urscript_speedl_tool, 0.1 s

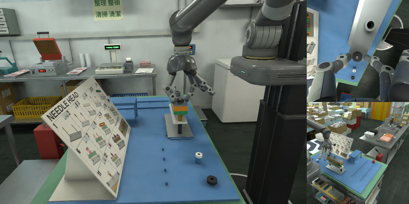R 104 267 755, 0 100 0, 96 0 29, 35, tips 0 -31 176, 30 124 158, 0 28 178, -30 125 157. Base. Camera 458, -1 35 94, 100 3 0

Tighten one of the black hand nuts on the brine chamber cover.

speedl(in_tool([0.000, 0.000, 0.000, 0.03, -0.03, 0.21]), a=5)
rq_move(215)
set_thumb([0.000, 0.000, 0.000])
set_index([0.000, 0.000, 0.000])
set_middle([0.000, 0.000, 0.000])
set_ring([0.000, 0.000, 0.000])
set_base([0.000, 0.000, 0.00])
